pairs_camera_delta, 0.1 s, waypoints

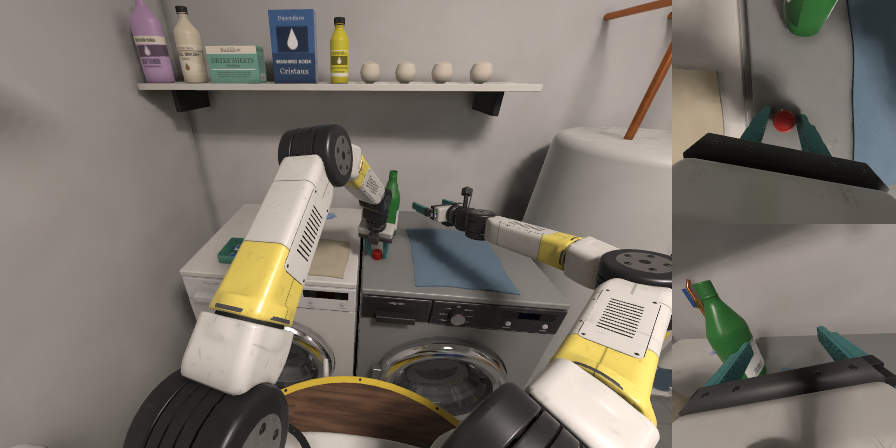R 350 -73 1013, -21 -29 93, 98 -11 19, 110. L 147 102 972, 13 68 73, 92 18 -34, 47. Camera 579, 0 -88 -48

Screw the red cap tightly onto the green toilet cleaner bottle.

R: position x=+1 y=+0 z=+1 | L: position x=+1 y=+2 z=+1 rotation rx=-4.4 ry=-0.9 rz=+1.7
